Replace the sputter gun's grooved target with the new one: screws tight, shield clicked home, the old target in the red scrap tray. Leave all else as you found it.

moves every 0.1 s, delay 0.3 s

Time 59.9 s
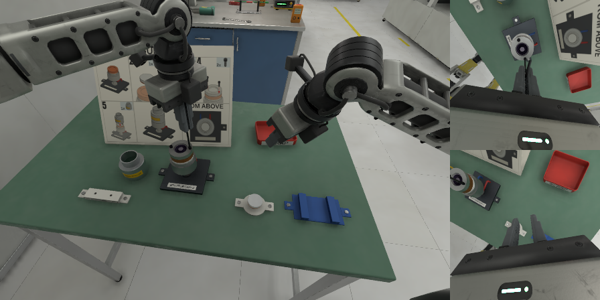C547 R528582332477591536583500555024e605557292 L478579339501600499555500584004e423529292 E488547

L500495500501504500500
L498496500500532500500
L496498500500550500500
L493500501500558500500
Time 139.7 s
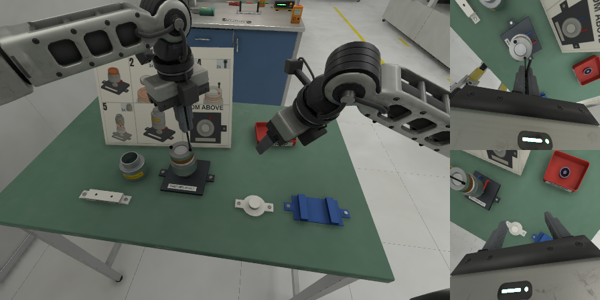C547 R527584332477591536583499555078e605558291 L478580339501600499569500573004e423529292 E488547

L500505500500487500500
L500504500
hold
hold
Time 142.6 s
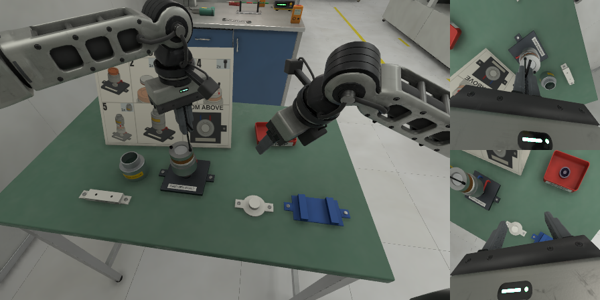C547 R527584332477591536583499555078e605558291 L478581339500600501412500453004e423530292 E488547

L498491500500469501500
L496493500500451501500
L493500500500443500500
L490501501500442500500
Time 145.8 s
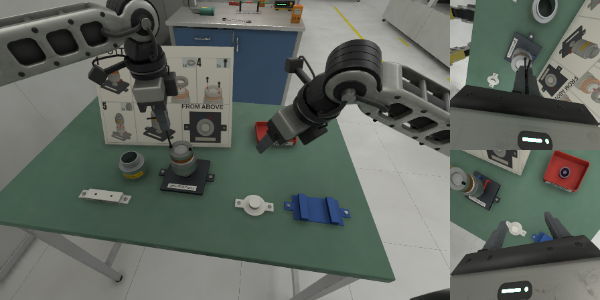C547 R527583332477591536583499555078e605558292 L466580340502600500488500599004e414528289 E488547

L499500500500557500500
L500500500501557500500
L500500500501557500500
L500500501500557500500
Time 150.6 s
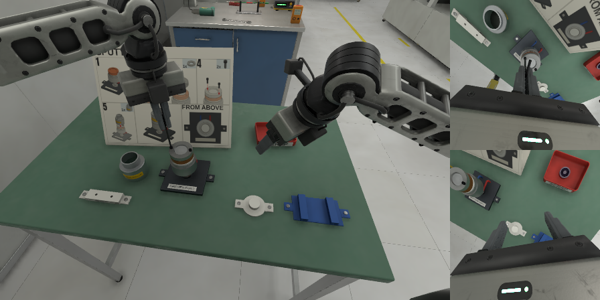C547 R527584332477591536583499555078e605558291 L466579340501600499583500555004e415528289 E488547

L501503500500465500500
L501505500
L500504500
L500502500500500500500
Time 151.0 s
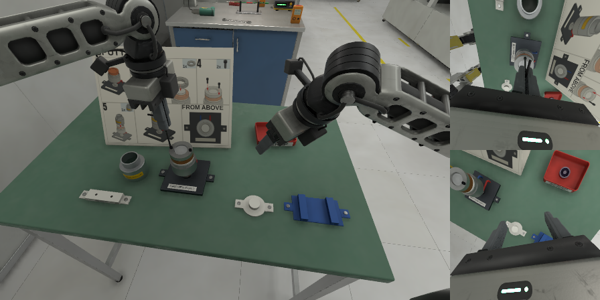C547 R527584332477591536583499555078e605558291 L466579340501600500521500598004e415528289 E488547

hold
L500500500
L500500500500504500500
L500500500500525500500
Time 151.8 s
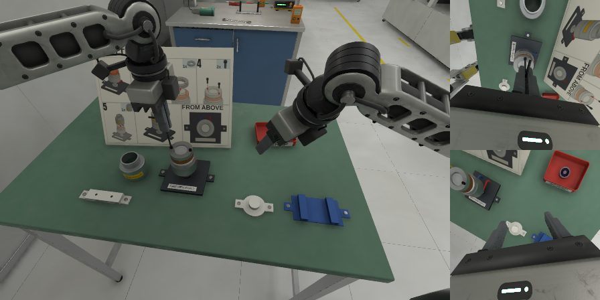C547 R527584332477591536583499555078e605558291 L466581340501600499525500597004e415529289 E488547

L499500500501561500500
L499500501500560500500
L500500501500560500500
L500500501500561500500
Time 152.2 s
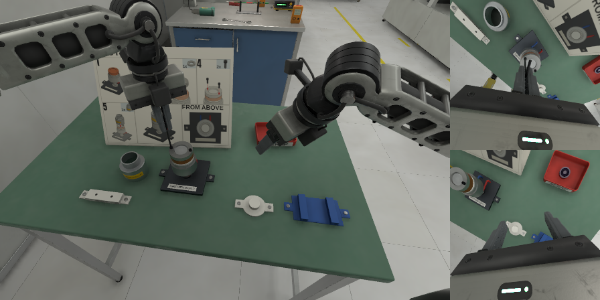C547 R527584332477591536583499555078e605558291 L466581340500600499591500541004e415529289 E488547

L500500501501561500500
L500500501501560500500
L500500501501560500500
L500500501500561500500
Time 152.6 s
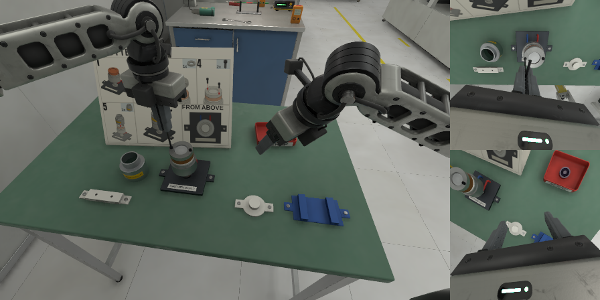C547 R527584332477591536583499555078e605558291 L466581340499600498589500454004e416530290 E488547

L500500501500561500500
L500500500500561500500
L500500500500561500500
L500500500500561500500
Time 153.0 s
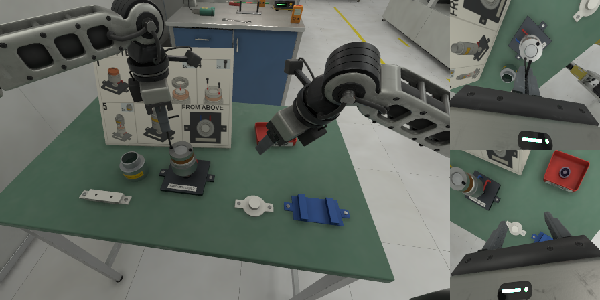C547 R527584332477591536583499555078e605558291 L466581340498600500531500405004e416530289 E488547

L500500500500560500500
L500500500499560500500
L501500500499561500500
L501500500500561501500
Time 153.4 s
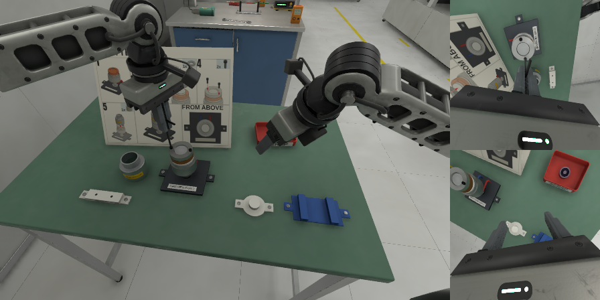C547 R527584332477591536583499555078e605558291 L466581340499600501444500417004e415530289 E488547

L500500500500561501500
L500500500500561500500
L500500500499555500500
L500497500
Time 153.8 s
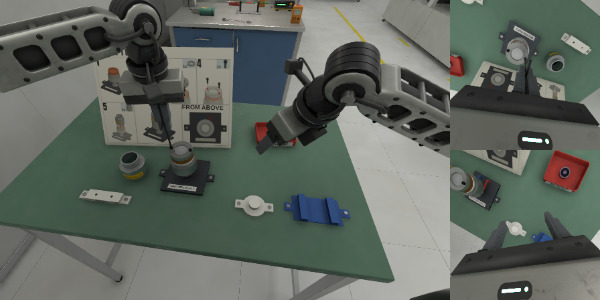C547 R527584332477591536583499555078e605558291 L466581340500600502400500503004e415530289 E488547

L500495500500497501500
L500494500501469500500
L500497500501450500500
L499500500500442500500
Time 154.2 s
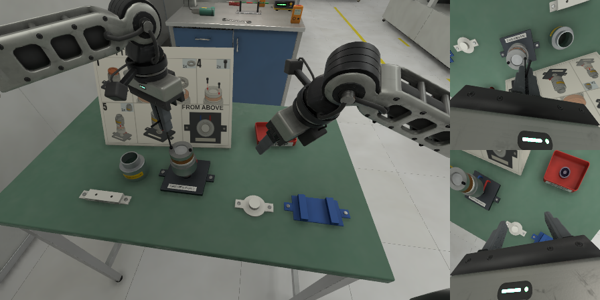C547 R527584332477591535583499555078e605558291 L466581340501600500418500557004e415530289 E488547

L499501500500441500500
L500500500500441500500e501495500
L500500499500441499500
L500500500500441499500
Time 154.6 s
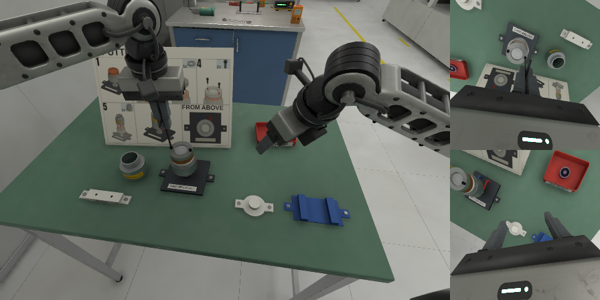C547 R527584332477591536583499555078e605558291 L466579341500600501401500488004e415529289 E488547

L500501500500441500500
L500500500500441500500
L500500500500441500500
L500500500500441500500
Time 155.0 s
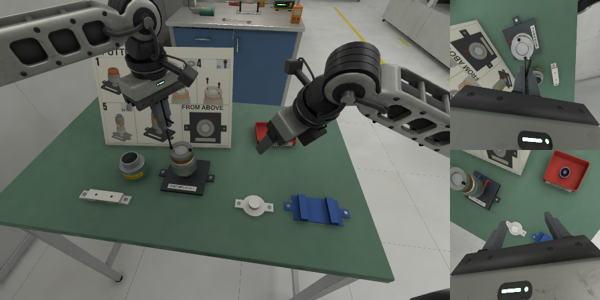C547 R527584332477591536583499555078e605558291 L466579341499600501445500416004e415528289 E488547

L500500499500441500500
L500500499500441500500
L500499500500441500500
L500500500500441500500
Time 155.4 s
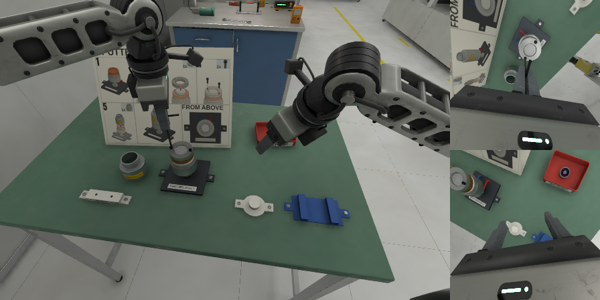C547 R527584332477591536583499555078e605558291 L466580340499600499529500404004e416528289 E488547

L500500500500441500500
L500500500500440500500
L500500500500440500500
L500500500500441500500
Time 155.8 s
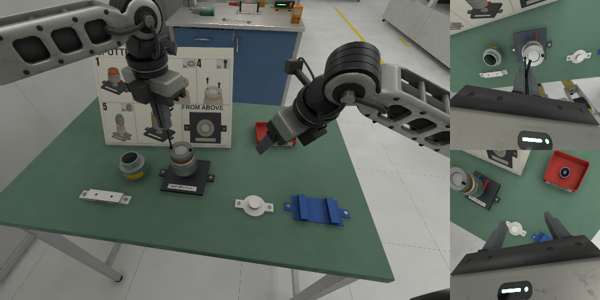C547 R527584332477591536583499555078e605558291 L466579340500600499592500461004e416528289 E488547

L500500500500441500500
L500500500500441500500
L500500500500441500500
L500500500500441500500
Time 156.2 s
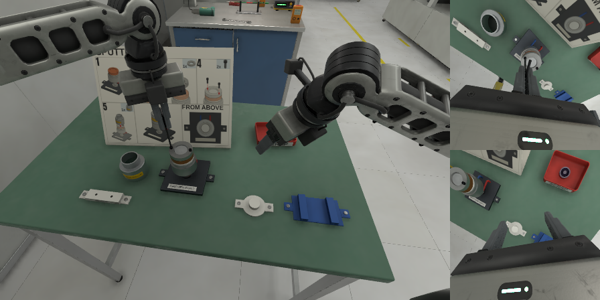C547 R527584332477591536583499555078e605558291 L466579340501600499589500546004e415528289 E488547

L500500500500444500500
L500502500500465500500
L500505500500487500500
hold
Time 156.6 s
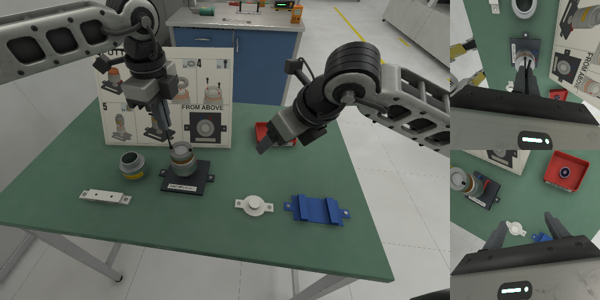C547 R527584332477591536583499555078e605558291 L466580340502600500522500598004e415528289 E488547

hold
L500501501
hold
L500500500500500501500
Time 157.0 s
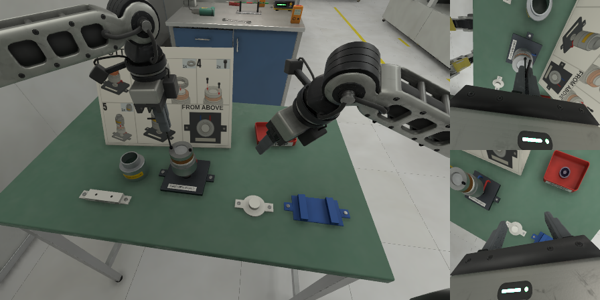C547 R527584332477591536583499555078e605558291 L466581340502600500501500600004e414528289 E488547

L500500500
L500500500500504500500
L500500500500525500500
L500500500500547500500
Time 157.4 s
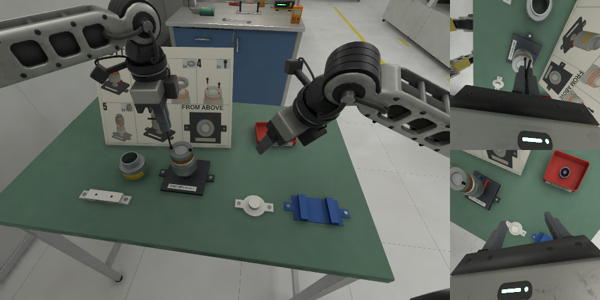C547 R527584332477591536583499555078e605558291 L466581340501600500501500600004e415528289 E488547

L500500500500558500500
L499500500500560500500
L499500500501561500500
L500500500501561500500
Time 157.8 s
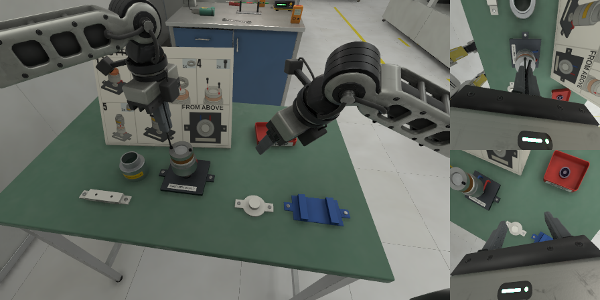C547 R527584332477591536583499555078e605558291 L466581340501600499545500589004e415528289 E488547

L500500501500560500500
L500500501500560500500
L500500501501561500500
L500500500501561500500
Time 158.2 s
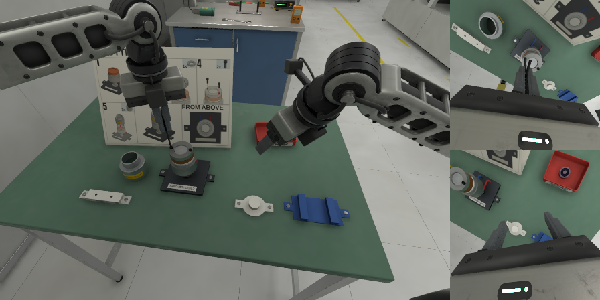C547 R527584332477591536583499555078e605558291 L466581340500600499598500520004e415529289 E488547

L500500501500561500500
L500500501500561500500
L500500501500560500500
L500500500500560500500
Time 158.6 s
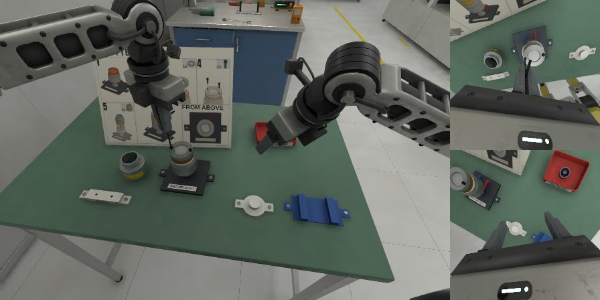C547 R527584332477591536583499555078e605558291 L466581340499600499577500436004e416529289 E488547

L500500500500561500500
L500500500500561500500
L500500500500561500500
L500500500499560500500
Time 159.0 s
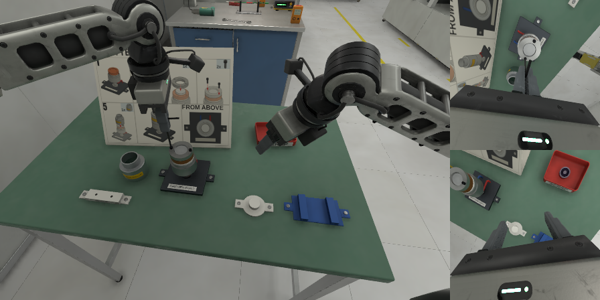C547 R527584332477591536583499555078e605558291 L466581340498600500498500400004e416529289 E488547

L500500500499560500500
L501500500499561500500
L501500500500561500500
L500500500500561500500
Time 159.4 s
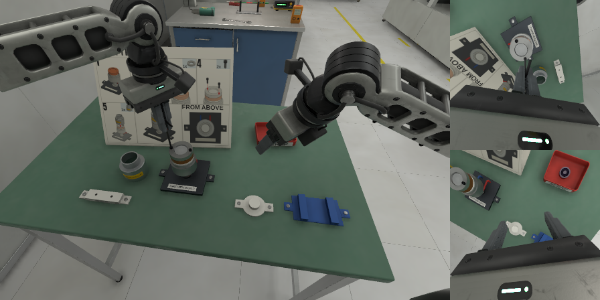C547 R527584332477591536583499555078e605558291 L466581340499600501420500439004e415530289 E488547

L500500500500561500500
L500500500500555500500
L500497500
L500495500500497501500
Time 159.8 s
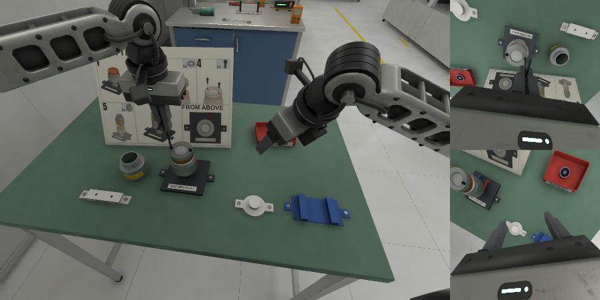C547 R527584332477591536583499555078e605558291 L466581340501600501403500525004e414530289 E488547

L500494500500469501500
L500497500500450500500
L500500500500442500500
L500501500500441500500e501495500
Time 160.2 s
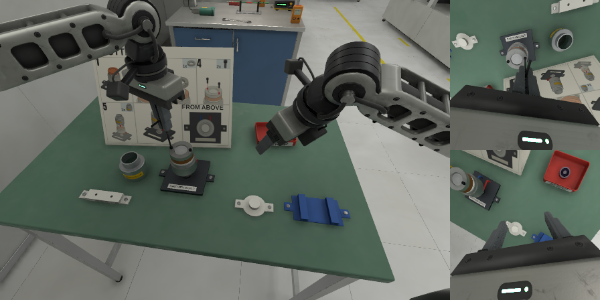C547 R528584332477591535583499555078e605558291 L466580340500600501413500549004e415530289 E488547

L500500500500442500500
L499500500500441499500
L500500500500441499500
L500500500500441500500
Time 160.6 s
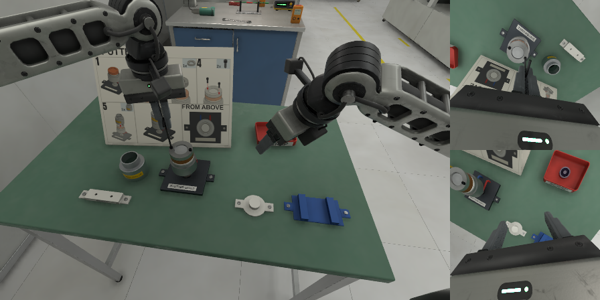C547 R528583332477591535583499555078e605558291 L466579340499600501406500467004e415528289 E488547

L500500499500441500500
L500500499501441500500
L500500500500441500500
L500500500500441500500
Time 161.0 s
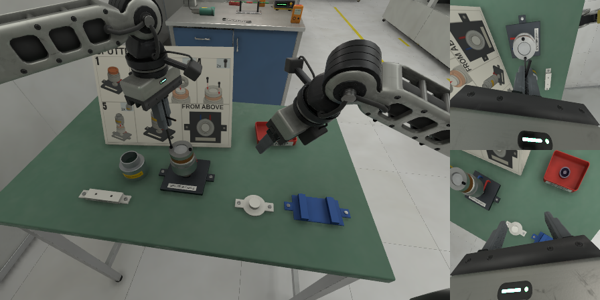C547 R528583332477591536583499555078e605558292 L466579340499600500464500407004e415527289 E488547

L500500500500440500500
L500500500500440500500
L500500500500441500500
L500500500500441500500
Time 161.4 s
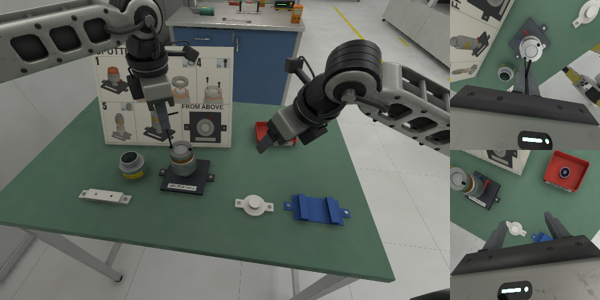C547 R527583332477591536583499555078e605558291 L466579340499600500549500413004e416527289 E488547

L500500500500441500500
L500500500500441500500
L500500500500441500500
L500500500500440500500
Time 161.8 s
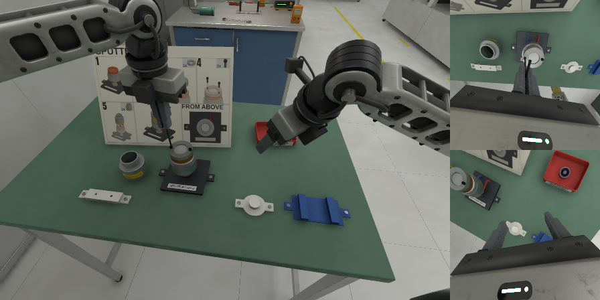C547 R527583332477591536583499555078e605558292 L466579340500600499596500472004e416527289 E488547

L500500500500440500500
L500500500500441500500
L500500500500441500500
L500500500500445500500
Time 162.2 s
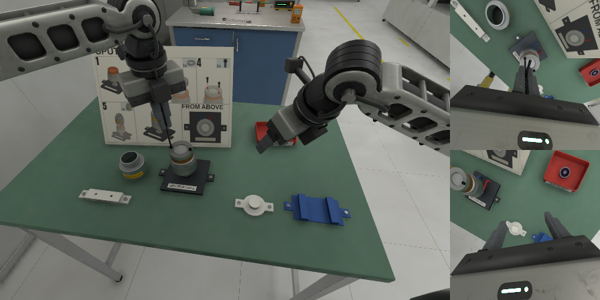C547 R527583332477591536583499555078e605558292 L466579340501600499576500565004e415526289 E488547

L500502500500465500500
L500505500500487500500
hold
L500503500
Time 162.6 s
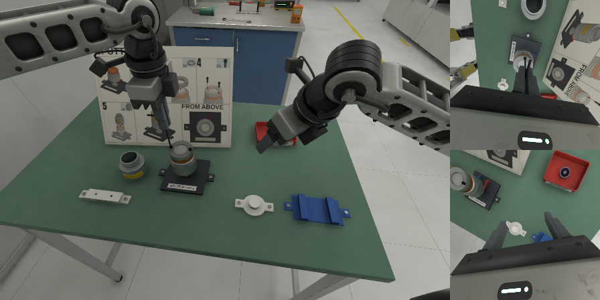C547 R527583332477591536583499555078e605558292 L466579340501600500506500600004e415526289 E488547

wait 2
L501502500500496500500
L501502500500494500500
L501502500500499500500
L501503499500505500500
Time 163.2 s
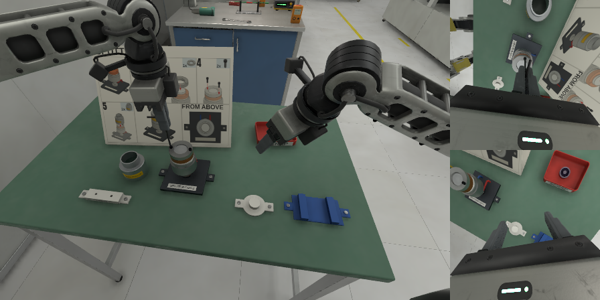C547 R527583332477591536583499555078e605558292 L466580340501600500501500600004e415526289 E488547

L501502500500505500500
hold
hold
hold
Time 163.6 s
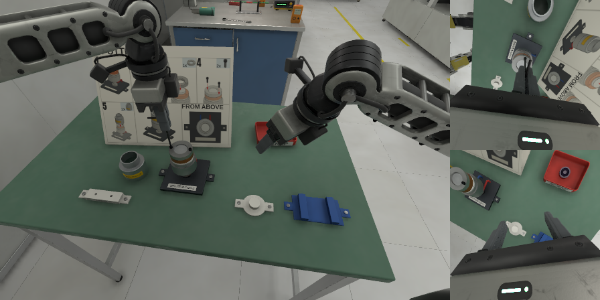C547 R527583332477591535583499555078e605558292 L466580340501600500499500600004e415527289 E488547

L500500500500525499500
L499500500500550499500
L499500500500560499500
L500500500500561500500
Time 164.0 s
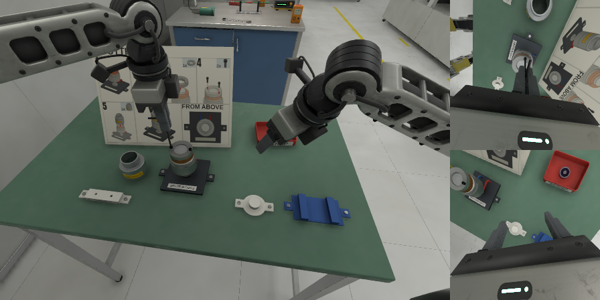C547 R528583332477591536583499555078e605558292 L466581340500600500500500600004e415527289 E488547

L500500500500561500500
L500500500500560500500
L500500500501560500500
L500500501501560500500
